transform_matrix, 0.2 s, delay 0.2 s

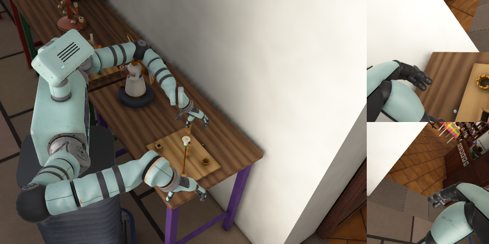R 374 -424 490, 0 0 -100, 100 0 0, 81, tips 13 -10 103, 18 89 104, 3 90 105. L 533 129 186, -1 0 -100, -100 6 1, 60, tips 13 -3 105, 20 -76 106, 6 -76 105. Base. Camera 221 -992 1433, 15 67 -73, 99 -15 6
right matrix: -0.001 1.000 0.002 0.374 1.000 0.000 0.001 -0.424 0.001 0.002 -1.000 0.490; gripper: 0.081; thumb: 0.013 -0.010 0.103; index: 0.018 0.089 0.104; middle: 0.003 0.090 0.105
left matrix: -0.058 -0.998 -0.010 0.533 -0.998 0.058 0.005 0.129 -0.004 0.010 -1.000 0.186; gripper: 0.060; thumb: 0.013 -0.003 0.105; index: 0.020 -0.076 0.106; middle: 0.006 -0.076 0.105
base: 0.000 0.000 0.000

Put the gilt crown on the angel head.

right matrix: -0.001 1.000 0.002 0.374 1.000 0.001 0.001 -0.424 0.001 0.002 -1.000 0.490
left matrix: -0.208 -0.978 -0.003 0.574 -0.978 0.208 -0.001 0.063 0.002 0.003 -1.000 0.122; index: 0.020 -0.076 0.105
